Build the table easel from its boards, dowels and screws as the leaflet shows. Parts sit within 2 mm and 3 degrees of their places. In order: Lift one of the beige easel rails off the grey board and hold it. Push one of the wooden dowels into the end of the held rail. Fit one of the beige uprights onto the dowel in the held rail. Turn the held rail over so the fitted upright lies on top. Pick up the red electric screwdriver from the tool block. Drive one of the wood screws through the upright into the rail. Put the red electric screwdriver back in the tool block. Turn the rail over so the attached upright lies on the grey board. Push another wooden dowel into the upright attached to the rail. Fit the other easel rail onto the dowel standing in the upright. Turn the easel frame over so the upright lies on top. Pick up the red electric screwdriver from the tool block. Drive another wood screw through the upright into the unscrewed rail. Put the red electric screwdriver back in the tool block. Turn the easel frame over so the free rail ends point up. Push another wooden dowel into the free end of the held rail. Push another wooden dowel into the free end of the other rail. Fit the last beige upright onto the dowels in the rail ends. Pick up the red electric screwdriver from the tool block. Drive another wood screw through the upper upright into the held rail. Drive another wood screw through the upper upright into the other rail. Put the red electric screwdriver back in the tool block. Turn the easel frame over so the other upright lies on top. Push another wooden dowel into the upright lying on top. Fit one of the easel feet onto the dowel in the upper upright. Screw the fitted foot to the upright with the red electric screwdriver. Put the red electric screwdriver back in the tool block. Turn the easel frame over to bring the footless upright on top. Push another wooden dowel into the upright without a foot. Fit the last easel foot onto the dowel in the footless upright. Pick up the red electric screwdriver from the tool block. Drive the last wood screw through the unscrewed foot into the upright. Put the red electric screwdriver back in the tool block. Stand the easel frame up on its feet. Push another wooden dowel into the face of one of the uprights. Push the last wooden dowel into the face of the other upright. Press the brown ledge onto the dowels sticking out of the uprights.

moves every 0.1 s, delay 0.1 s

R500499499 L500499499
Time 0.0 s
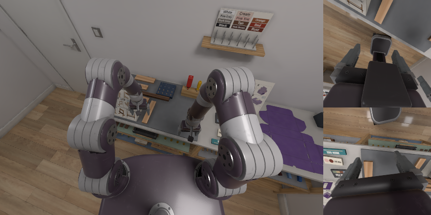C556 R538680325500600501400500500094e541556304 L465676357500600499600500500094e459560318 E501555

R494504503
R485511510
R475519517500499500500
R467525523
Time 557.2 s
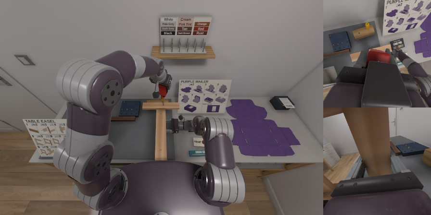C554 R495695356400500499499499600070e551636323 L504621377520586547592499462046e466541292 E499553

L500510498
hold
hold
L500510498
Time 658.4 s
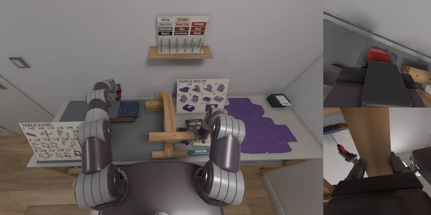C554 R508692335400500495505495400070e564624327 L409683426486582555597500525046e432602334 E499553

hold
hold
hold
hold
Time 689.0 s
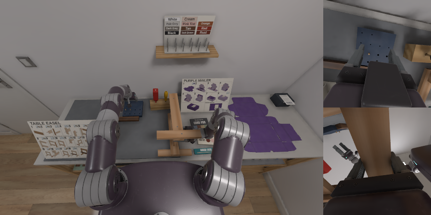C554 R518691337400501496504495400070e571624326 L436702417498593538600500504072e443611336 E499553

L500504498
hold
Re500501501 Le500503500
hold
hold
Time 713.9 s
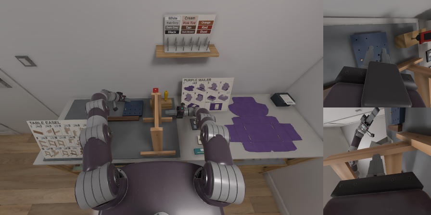C554 R505688379400501496501600500000e557642331 L427703414536581547592478468023e425616332 E499553

L486522486500499517500
L492515489500499511500
L497507493500500506500
hold
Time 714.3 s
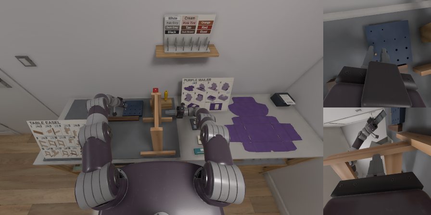C554 R505688379400501496501600500000e557642331 L420711411516586548595499469023e427614333 E499553

hold
hold
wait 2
L501500498
hold
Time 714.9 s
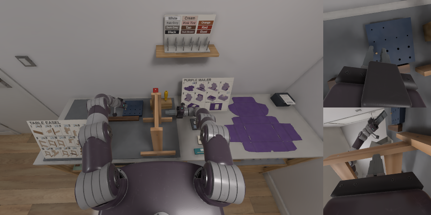C554 R505688379400501496501600500000e557642331 L420712410516586548595500469023e427614333 E499553

L501499498
hold
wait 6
L501504498
L501509498
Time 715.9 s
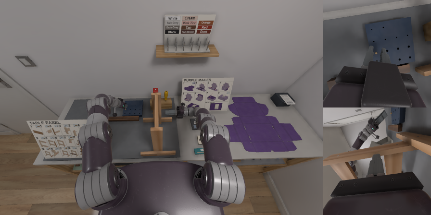C554 R505688379400501496501600500000e557642331 L421712410516586548595500469023e427615333 E499553

L501513498
L501513499500499500500
L501510499
L501506499
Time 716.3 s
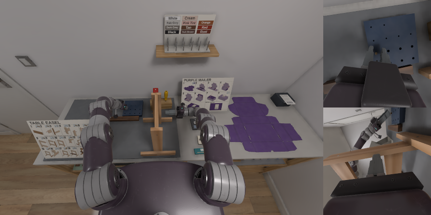C554 R505688379400501496501600500000e557642331 L421718410515587547595500470023e427621333 E499553

L500503498
hold
hold
hold
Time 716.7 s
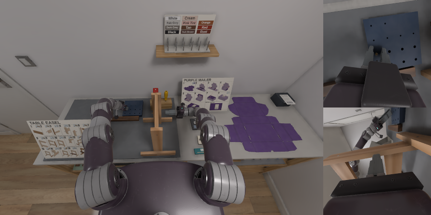C554 R505688379400501496501600500000e557642331 L421720410515587548595500470023e427623332 E499553

L501499499500500500477
hold
hold
hold
hold
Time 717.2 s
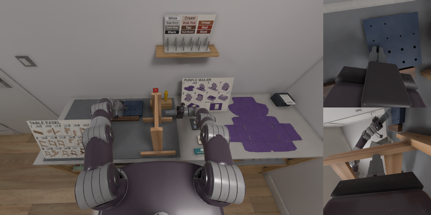C554 R505688379400501496501600500000e557642331 L421720410515587547595500470006e427623332 E499553

hold
R500498485 L500492498
R500499471 L501484497
R501498459 L504473494501500498500
R501498450 L511468489501501495500
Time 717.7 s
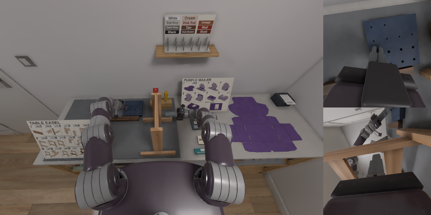C554 R505689371400501497501600500000e558633330 L421716409515586548595500470006e427615332 E499553

R501498446 L526475477501502488500
R501499446501499501500 L539487466502503481500
R500499447 L544492463502503478500
R500499447e502494495 L545493462503503476500e499498486
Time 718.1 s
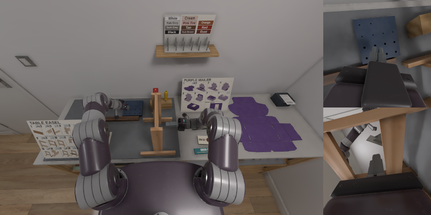C554 R506688349400500498500600501000e560624326 L433707400533580550593482468006e427604329 E499553

R500500447500498500500 L544492462503503476500
R500499449 L543491462503503477500
R501499457 L544492461503503477500
R500499467 L544491461503503476500
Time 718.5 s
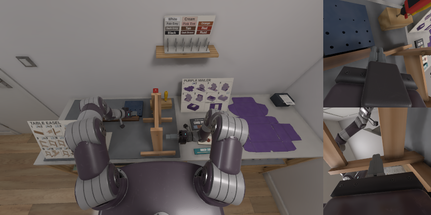C554 R506689327400500497500600501000e563621322 L452704384559562552581454463006e427606325 E499553

R500500480 L540490458503503476500
R500500491 L534489455503503476500
R500499495e499500493 L526489451503503476500
L518488448503503476500
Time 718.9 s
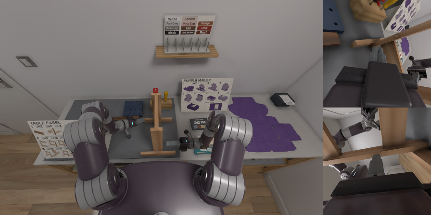C554 R506690320400500496500600501000e564621319 L468700365578536552559431458006e426612321 E499553

L509488445503503476500
L502488445504503476500
L498488445504503477500
L497488445503503477500
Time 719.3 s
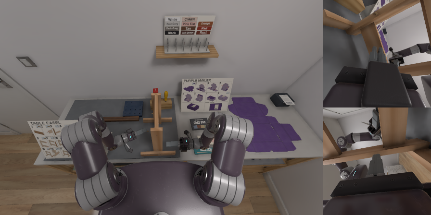C554 R506690320400500496500600501000e564621319 L472695342586504550531418453006e418625314 E499553

L498488445503503477500
L502489450503503479500
L510493468502502486500
L515497489
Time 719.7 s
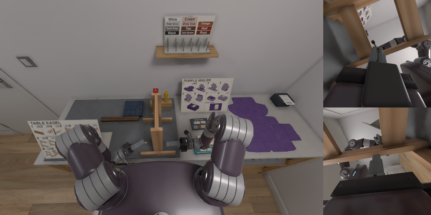C554 R506690320400500496500600501000e564621319 L471691323585478547506414449006e412636305 E499553

L513499498
L507499499
hold
hold
